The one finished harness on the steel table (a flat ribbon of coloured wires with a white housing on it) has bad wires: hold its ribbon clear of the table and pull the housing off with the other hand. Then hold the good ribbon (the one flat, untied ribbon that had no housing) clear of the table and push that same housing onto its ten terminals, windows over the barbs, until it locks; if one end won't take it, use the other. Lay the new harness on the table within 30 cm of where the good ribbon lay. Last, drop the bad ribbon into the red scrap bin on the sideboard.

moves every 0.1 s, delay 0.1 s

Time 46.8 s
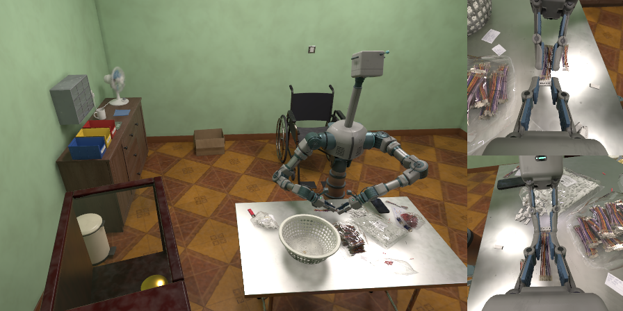C531 R652823634586549487485500401014e583819715 L664826632424565508511500599021e776758646

L500498501500505501500
hold
hold
L498499501
L497499502
L494499502
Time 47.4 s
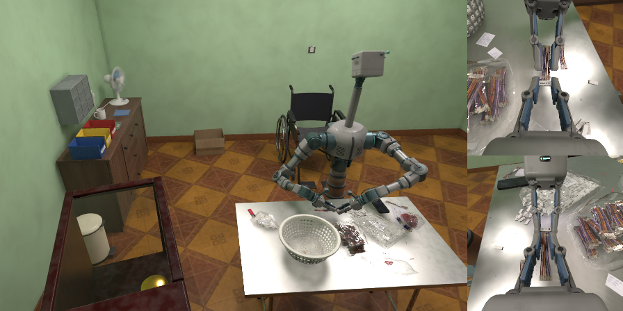C531 R652823634586549487485500401014e583819715 L664826632425564513517500599021e777764647

L492500503
L490500503
L489500503
L488499504
L487499505
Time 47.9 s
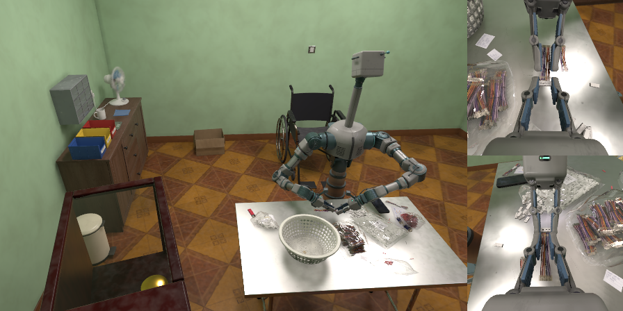C531 R651823634585551487485500401014e582818715 L662826632425565513517500599021e775764646

L486500505
L486500505
hold
hold
hold
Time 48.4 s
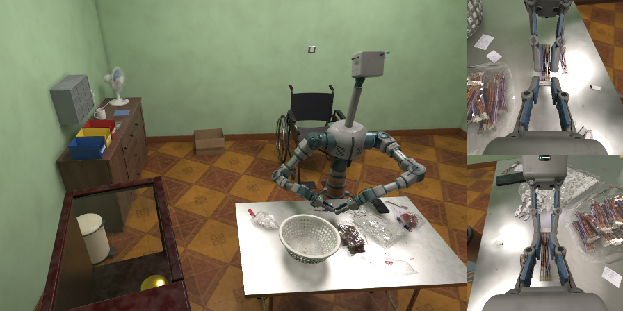C531 R650823634584552487485500401014e581818715 L660826632425565513517500599022e773763646

R513497502500499496493
R505499501500500498500
R501499501500500501495 L501499501500500500500
R501499501500500501500
hold
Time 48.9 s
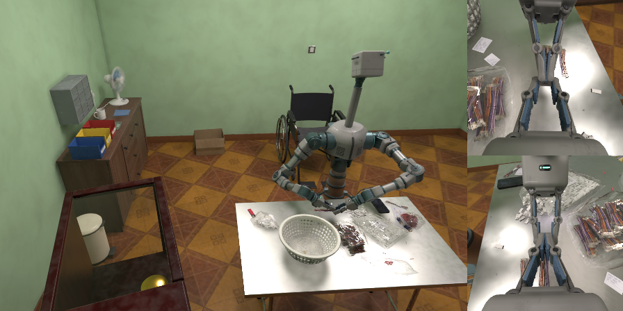C531 R652823634585551487485500401000e582818714 L658826633425565513517500599022e771764646

L501498501
hold
R500498501
R497498502
R497498502
R499498501
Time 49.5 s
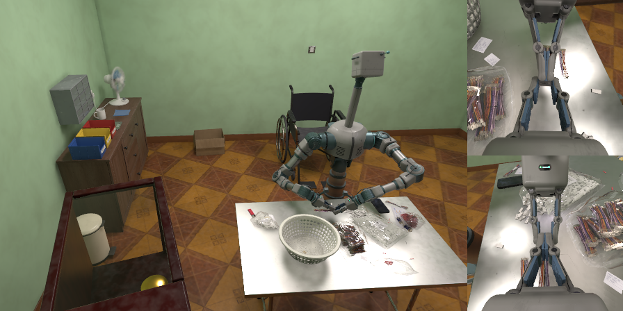C531 R652823634585551487485500401000e582818715 L658826633425565513517500599022e771764646

hold
R499498501
R496498502
R492498503500500500530
R490498503
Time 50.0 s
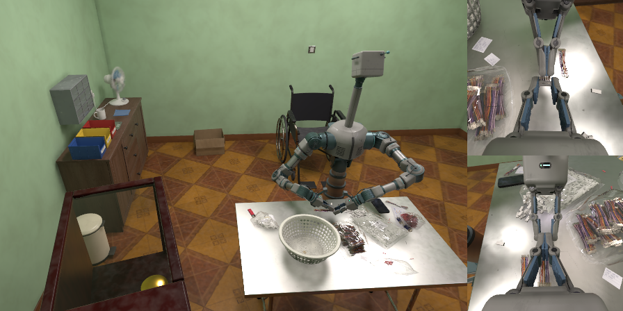C531 R649822635585551487485500401000e581818715 L658826633425565513517500599022e771764646

R491498502
R493498502
R496498501
hold
hold
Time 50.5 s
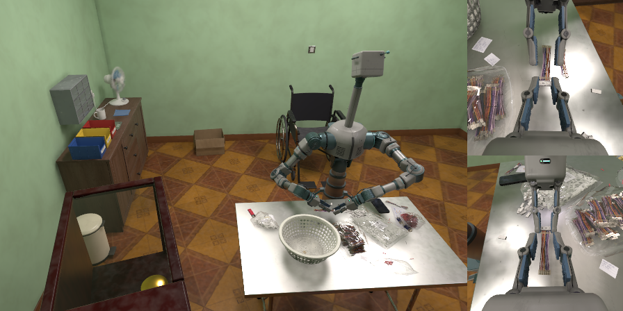C531 R645822635585551487485500401030e579816717 L658826633425565513517500599022e771764646

hold
R501503502500501500497
R502507502500503499494
R502508501500503499500
R501507502500502499500
R501504501
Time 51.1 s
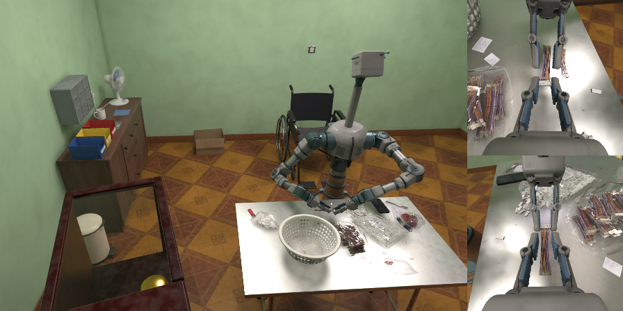C531 R645825636585550485482500402024e580817719 L658826633425565513517500599022e771764646

R501501501500501500500
R501499501
hold
R501498501500500500476
hold
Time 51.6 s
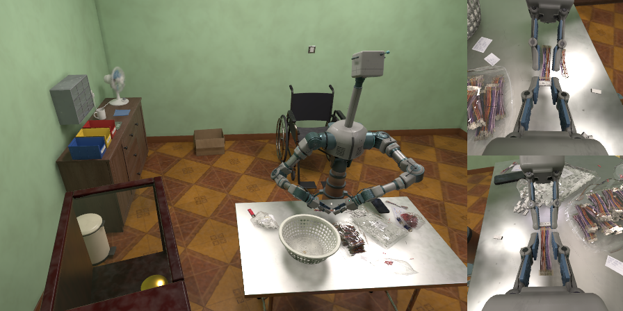C531 R645827636586549484481501402024e580818720 L658826633425565513517500599022e771764646

hold
hold
hold
hold
L499498501
L497499502
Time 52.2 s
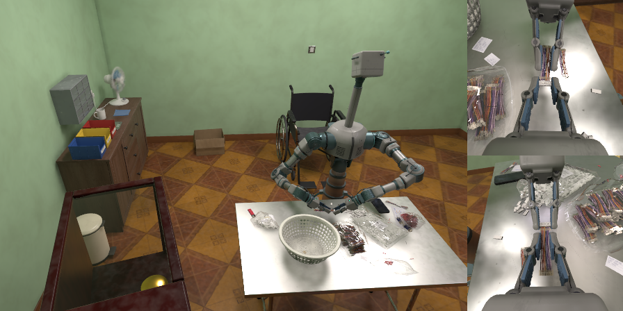C531 R645827636586549484481501402015e580818720 L658826633425565513517500599022e771764646

L495499502
L493499503
L490499503
L488499504
L487499504
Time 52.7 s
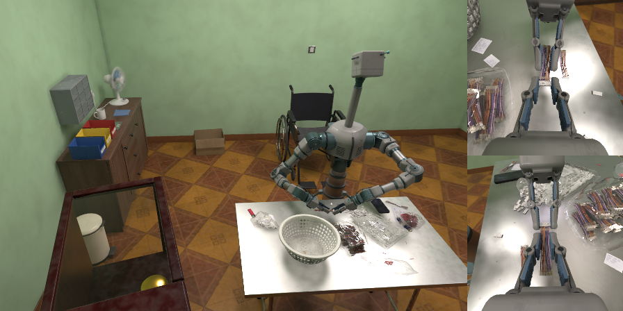C531 R644827636585550484481501402015e580818721 L656827633425565513517500599022e770764645

L486499505
L485499505
L485499505
hold
hold
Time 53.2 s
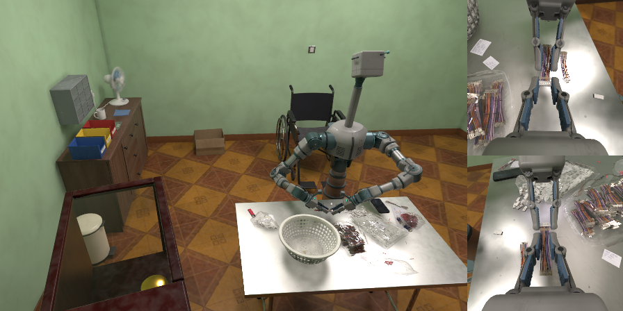C531 R642827636584551483480501402015e579817721 L655827633426566513517500599022e768763645

hold
L487499506
L486499506
L486499506
L486499505
hold
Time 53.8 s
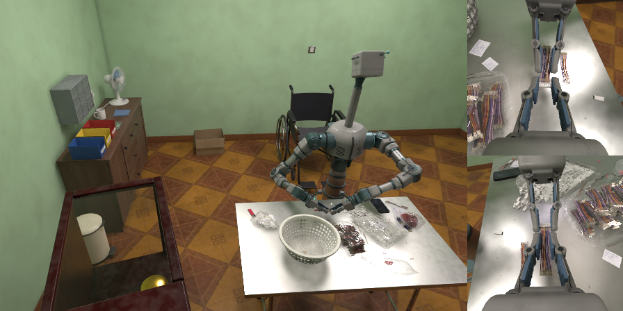C531 R642827636584551484480501402015e579817721 L654827633426566513517500599022e767763645

hold
L492498505
L497498504
L502497503
L505497502
L506497501
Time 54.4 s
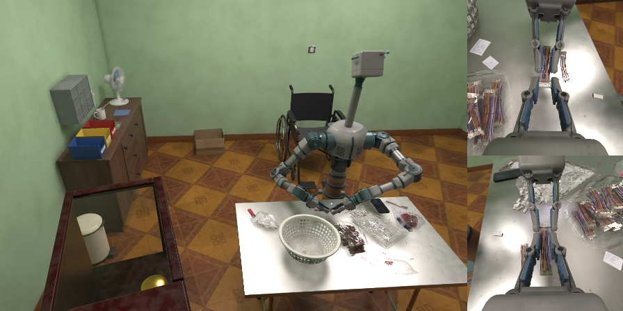C531 R644827636585551484481501402015e580817721 L655827633426566513517500599022e768763645

L506497501
L505497500
L505498500
hold
hold
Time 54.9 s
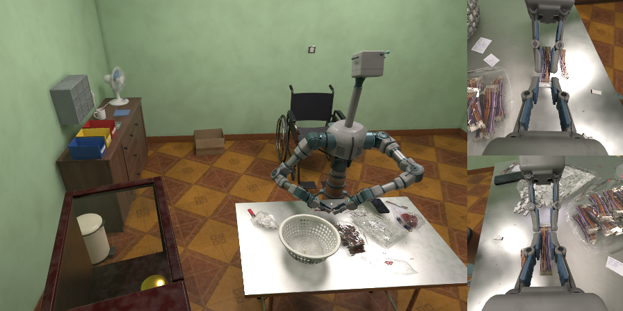C531 R646826636586549484481501402015e581818720 L657827633425565513517500599022e771764645

hold
L501498501
L499498501500500501511
hold
hold
hold
